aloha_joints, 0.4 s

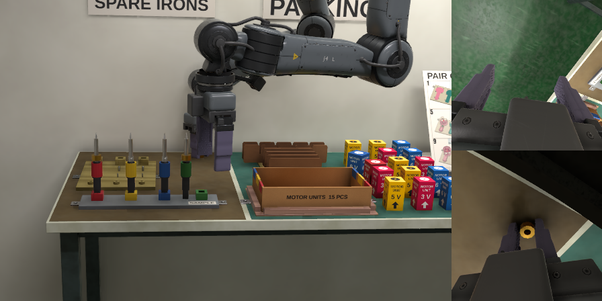R joints -23 -1 33 88 -28 -65 59, 200 -416 13, 0 0 -100, -91 -42 0, 26. L joints -7 -5 8 110 -18 -102 9, 383 253 205, 0 0 -100, 0 -100 0, 94. Torso joints 648. Base. Camera 736 1310 528, -32 -91 -27, -94 33 3
[-0.128, -0.083, 0.137, 1.912, -0.309, -1.783, 0.156, 1.00, -0.406, -0.023, 0.581, 1.538, -0.492, -1.136, 1.036, 0.28, 0.648, 0.000, 0.000, 0.000]

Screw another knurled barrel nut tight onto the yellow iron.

[-0.128, -0.083, 0.137, 1.912, -0.309, -1.783, 0.156, 1.00, -0.406, -0.023, 0.581, 1.539, -0.492, -1.136, 1.036, 0.16, 0.648, 0.000, 0.000, 0.000]
